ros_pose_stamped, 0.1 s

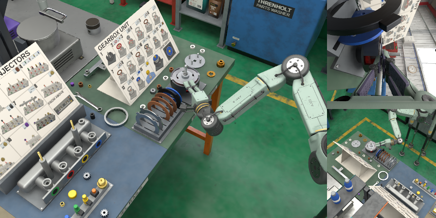R 833 -148 89, 76 -64 -10, 7 -8 99, 3. Base. Camera 378 768 1143, 35 -54 -77, -85 -53 -1
pose: {position: {x: 0.8332, y: -0.1484, z: 0.0886}, orientation: {x: 0.676, y: 0.306, z: 0.286, w: 0.607}}
gripper: {position: 0.0026}
base: {forward: 0.0000, left: 0.0000, turn_left: 0.000}

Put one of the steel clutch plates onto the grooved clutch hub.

pose: {position: {x: 0.8334, y: -0.1486, z: 0.0819}, orientation: {x: 0.675, y: 0.307, z: 0.285, w: 0.607}}
gripper: {position: 0.0000}
base: {forward: -0.0001, left: 0.0000, turn_left: 0.000}
